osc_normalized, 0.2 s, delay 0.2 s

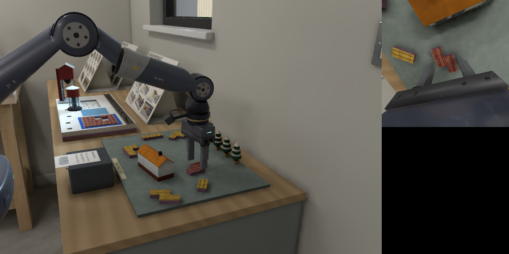R 682 -57 41, 0 0 -100, -16 99 0, 59. Base. Camera 317 -851 452, 37 87 -33, 92 -39 1

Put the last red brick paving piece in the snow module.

[-0.001, 0.001, -0.017, 0.000, 0.000, 0.000, -0.07, 0.000, 0.000, 0.000]
